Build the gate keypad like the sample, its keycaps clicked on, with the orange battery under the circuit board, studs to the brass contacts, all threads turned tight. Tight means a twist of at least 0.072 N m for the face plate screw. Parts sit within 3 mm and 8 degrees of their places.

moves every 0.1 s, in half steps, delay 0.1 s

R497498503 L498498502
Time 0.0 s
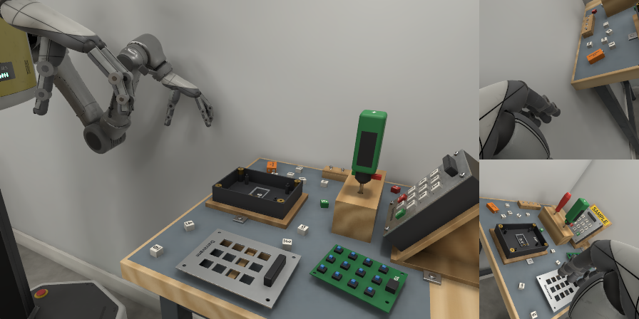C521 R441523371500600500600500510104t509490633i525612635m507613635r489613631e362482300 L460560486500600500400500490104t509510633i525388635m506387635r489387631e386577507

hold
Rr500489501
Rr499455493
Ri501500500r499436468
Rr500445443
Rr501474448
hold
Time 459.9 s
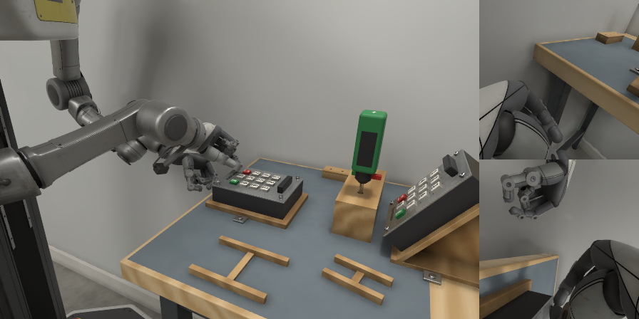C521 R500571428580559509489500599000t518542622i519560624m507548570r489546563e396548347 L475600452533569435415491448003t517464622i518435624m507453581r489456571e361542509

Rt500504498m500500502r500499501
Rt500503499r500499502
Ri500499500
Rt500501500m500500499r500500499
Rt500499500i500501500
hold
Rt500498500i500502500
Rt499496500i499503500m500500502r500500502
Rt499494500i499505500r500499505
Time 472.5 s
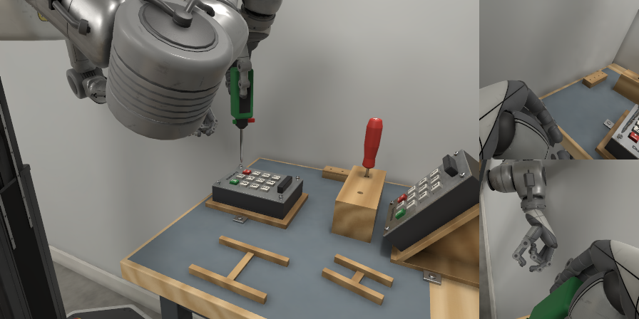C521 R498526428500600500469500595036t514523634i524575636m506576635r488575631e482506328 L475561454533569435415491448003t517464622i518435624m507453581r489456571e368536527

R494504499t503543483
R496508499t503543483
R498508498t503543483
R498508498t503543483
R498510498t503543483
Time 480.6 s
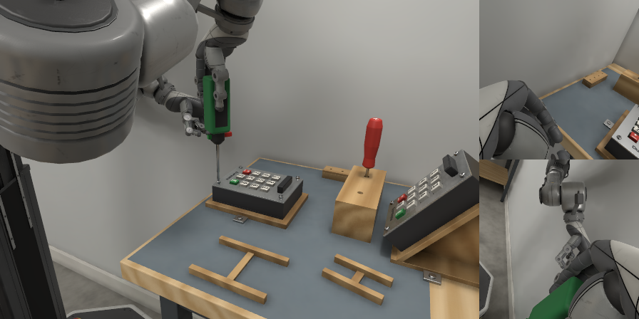C521 R486528405500600500457500590036t514523634i525574635m506575635r489575631e468503307 L475560454533569435415491448003t517464622i518435624m507453581r489456571e368536527

R498510500t501543483
Rt501543483
R500510498t501543484
Rt501543484
Rt501543484
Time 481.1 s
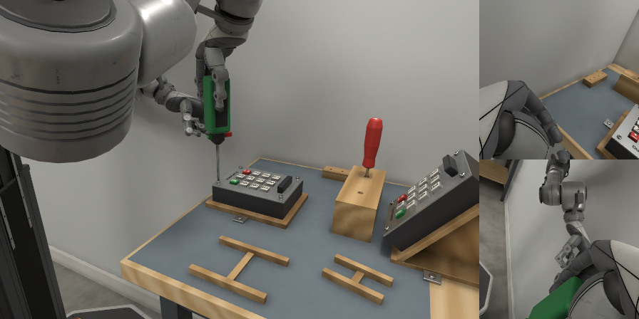C521 R486528405501600500457500590036t514523634i525574635m506575635r489575631e469503307 L475561454533569435415491448003t517464622i518435624m507453581r489456571e368536527

Rt501543484
Rt501543484
Rt501543484
Rt501543484
Rt501543484
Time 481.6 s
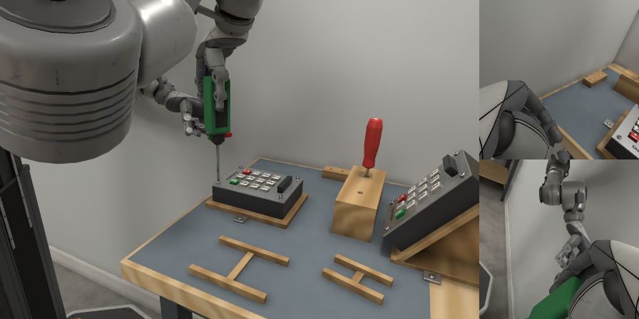C521 R486528405500600500457500590036t514523634i525574635m506575635r489575631e468503307 L475561454533569435415491448003t517464622i518435624m507453581r489456571e368536527

Rt501543484
Rt501543484
R498508498t501543484
Rt501543484
R498510498t501543484
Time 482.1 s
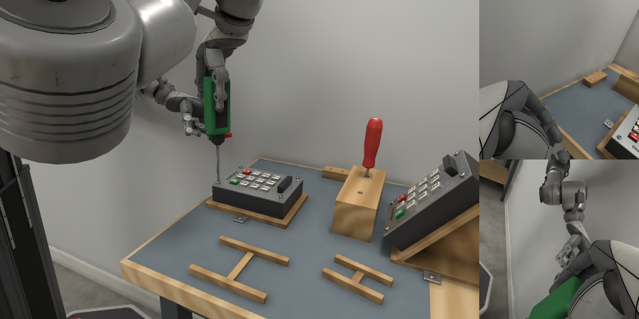C521 R486529405500600500457500590036t514523634i525574635m506575635r489575631e468504307 L475561454533569435415491448003t517464622i518435624m507453581r489456571e368536527

Rt501543484
Rt501543484
Rt501543484
Rt501543484
Rt501543484
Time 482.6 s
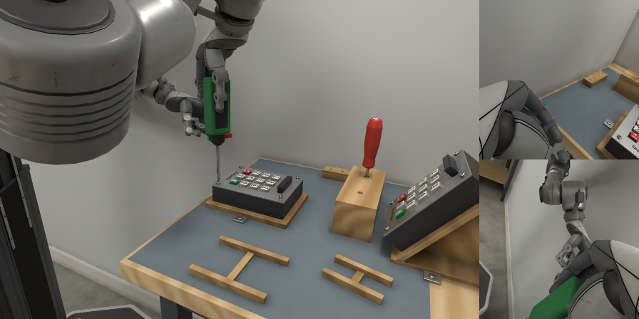C521 R486529405500600500457500591036t514523634i525574635m506575635r489575631e468504307 L475561454533569435415491448003t517464622i518435624m507453581r489456571e368536527

Rt501543484
Rt501543484
R498510498t501543484
Rt501543484
Rt501543484
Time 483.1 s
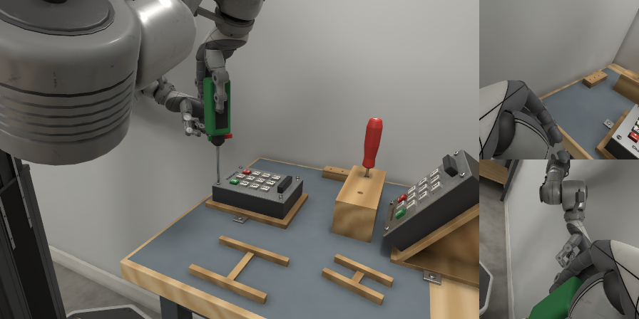C521 R486529405500600500458500591036t514523634i525574635m506575635r489575631e468504307 L475560454533569435415491448003t517464622i518435624m507453581r489456571e368536527

Rt501543484
Rt501543484
Rt501543484
R496508499t501543484
Rt501543484
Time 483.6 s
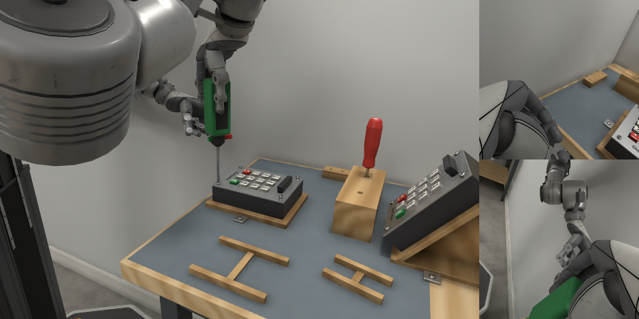C521 R486529405500600500457500590036t514523634i525574635m506575635r489575631e468504307 L475561454533569435415491448003t517464622i518435624m507453581r489456571e368536527

Rt501543484m499487496
Rt501543484
Rt501543483r500493498
Rt501543483
Rt501543483
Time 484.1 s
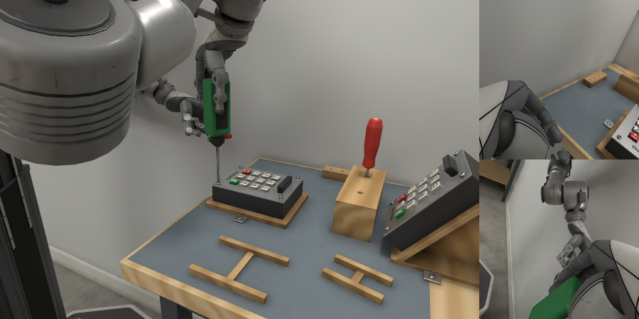C521 R486529405501600500456500590036t514523634i526573635m506576635r489576631e468504307 L475561454533569435415491448003t517464622i518435624m507453581r489456571e368536527

Rt501543483
Rt501543484
Rt501544484
R498502498t501544483
R498496498500502500500t501544483
R500496498500490500500t501544483
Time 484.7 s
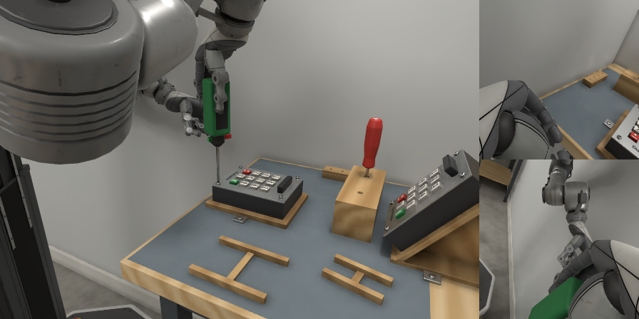C521 R486529405500600500455500589036t514523634i526573635m507576635r489575631e469504307 L475561454533569435415491448003t517464622i518435624m507453581r489456571e368536527

R500490498500480500500t501543483m499486495
R502476498500486500500t501543484
R509462494t501543484m500487495r501494498
R534462478t501543484
R564468463t501544483e513472493
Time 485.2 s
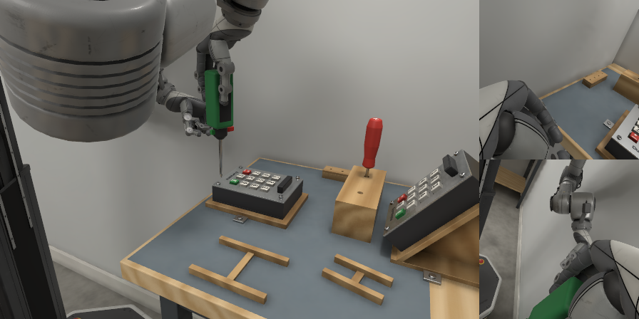C521 R488524404500600500446500584036t514523634i525574635m506575635r489575631e472500308 L475560454533569435415491448003t517464622i518435624m507453581r489456571e368536527

R586478454t501544483
R592492451t501544483
R588504454t501543483
R575512461t501543483
R553520470t501543483
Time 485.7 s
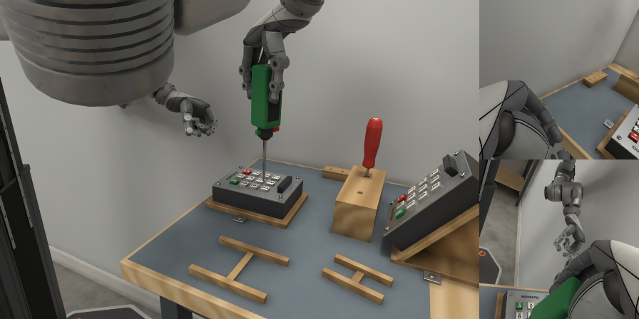C521 R511522391500600500447499585036t514523634i525574635m507575635r489575631e475493306 L475561454533569436415491448003t517464622i518435624m507453581r489456571e368536527

R529520483t501544484
R509512494t501544484
R500502500t501544483
Rt501544483
Rt501544483i497477492
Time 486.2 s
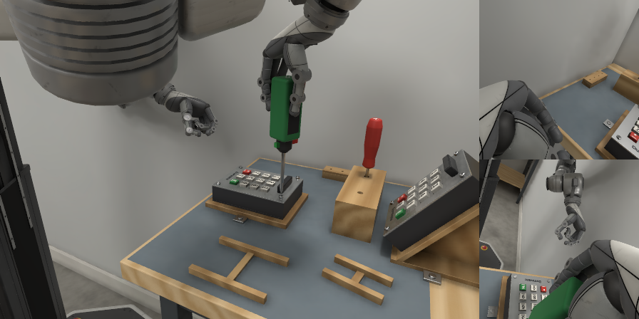C521 R518526388500600500447500585036t514523634i525574635m507575635r489575631e476493307 L475560454533569435415491448003t517464622i518435624m507453581r489456571e368536527

Rt501544483
Rt501544483
Rt501544483
R498496502t501544483
Rt501544483
Rt501544483
R496496501t501544483
Rt501544483
R496498499t501544483
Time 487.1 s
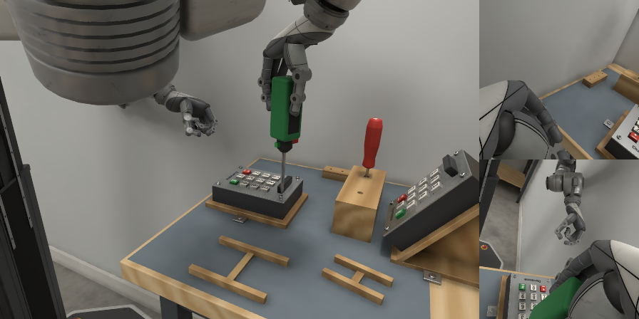C521 R518526388500600500447500585036t514523634i525574635m507575635r489575631e476493307 L475561454532569435415491448003t517464622i518435624m507453581r489456571e368536527

R494500499t501544483
R494504499t501544483
R496506501t501544483
R498508500t501544483
R498510500t501544483
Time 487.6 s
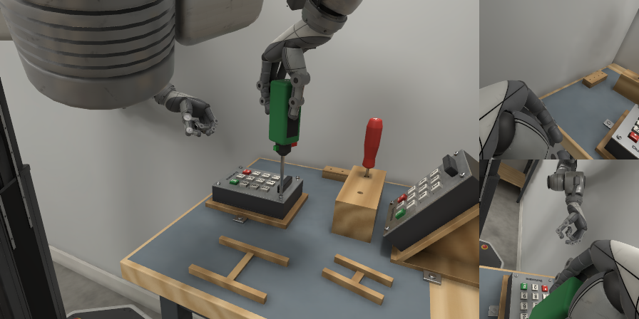C521 R517528388500600500447500584036t514523634i525574635m507575635r489575631e476494307 L475561454533569435415491448003t517464622i518435624m507453581r489456571e368536527

R496508501t501544484r501495499
Rt501544484
R498510500t501544484
Rt501544484
Rt501544484
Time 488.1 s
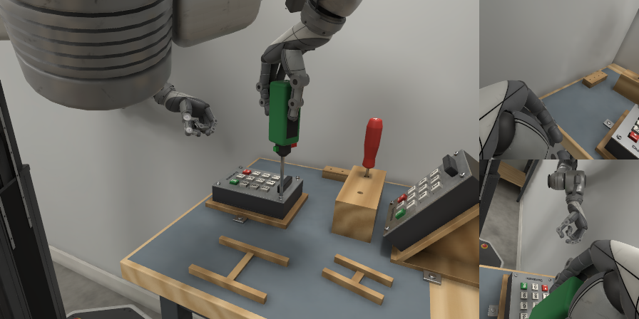C521 R517528388501600500446501584036t514523634i525574635m507575635r489575631e475494307 L475561454533569435415491448003t517464622i518435624m507453581r489456571e368536527

Rt501543484
Rt501543484
Rt501543484
Rt501543484
Rt501543484
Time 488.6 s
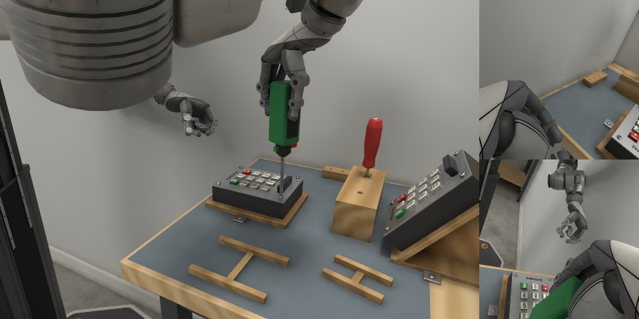C521 R517528388501600500446501584036t514523634i525574635m507575635r489575631e476494307 L475561454533569435415491448003t517464622i518435624m507453581r489456571e368536527

Rt501543484
R498508498t501543484
Rt501543484
Rt501543484
R498510498t501543484
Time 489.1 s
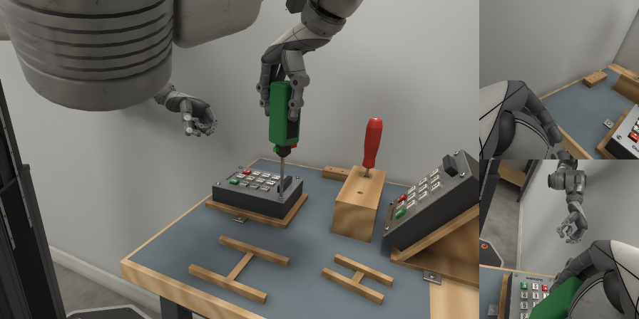C521 R517529388501600500446501584036t514523634i525574635m507575635r489575631e475494307 L475561454533569435415491448003t517464622i518435624m507453581r489456571e368536527

Rt502543484
Rt502543484
Rt502543484
Rt502543484
Rt502543484
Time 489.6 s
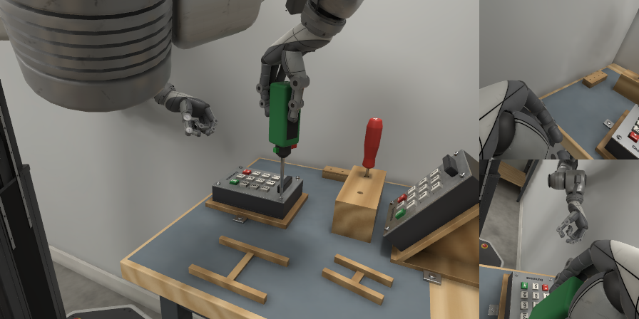C521 R517529388501600500446500584036t514523634i525574635m507575635r489575631e475494307 L475561454533569435415491448003t517464622i518435624m507453581r489456571e368536527

Rt502543484
R498508498t502543484
Rt502543484
R498510498t502543484
Rt502543484
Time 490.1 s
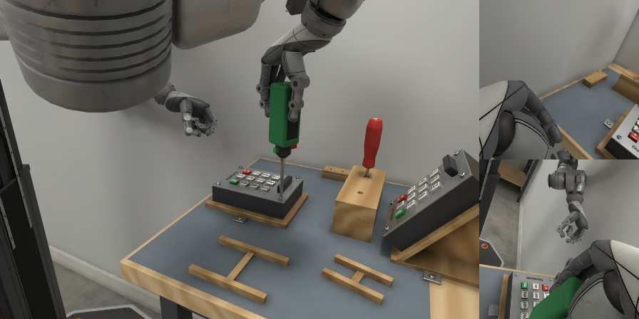C521 R517529388501600500446500584036t514523634i525574635m507575635r489575631e475494307 L475561454533569435415491448003t517464622i518435624m507453581r489456571e368536527

Rt502543484
Rt502543484
Rt502543484
Rt502543484
Rt502543484
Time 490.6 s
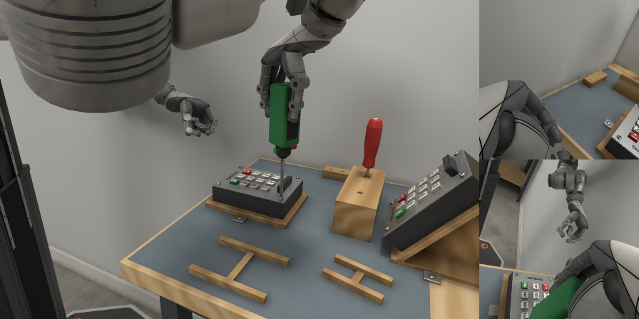C521 R517529388501600500446500584036t514523634i525574635m507575635r489575631e475494307 L475561454533569435415491448003t517464622i518435624m507453581r489456571e368536527

R498510500t502543484
Rt502543484
Rt502543484
Rt502543484
Rt502543484
